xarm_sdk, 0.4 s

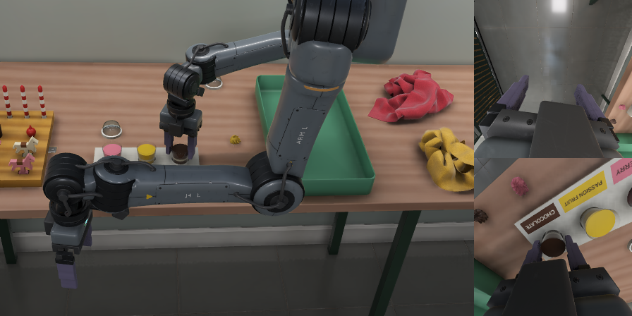R 312 -144 56, 0 0 -100, 99 -17 0, 48. L 438 335 160, 0 0 -100, 0 -100 0, 94. Base. Camera 135 1137 1132, 2 -76 -64, -99 -8 7
right.set_servo_cartesian([312.0, -143.7, 56.2, -180.0, 0.2, 80.1])
right.set_gripper_position(434)
left.set_servo_cartesian([438.2, 335.5, 160.2, 180.0, 0.0, 0.0])
left.set_gripper_position(850)
base.move(0.0, 0.0, 0.0)

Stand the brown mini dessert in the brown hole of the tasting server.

right.set_servo_cartesian([311.4, -143.1, 56.0, -180.0, 0.0, 80.1])
right.set_gripper_position(570)
left.set_servo_cartesian([438.1, 335.8, 160.2, 180.0, 0.0, 0.0])
base.move(0.0, 0.1, 0.0)
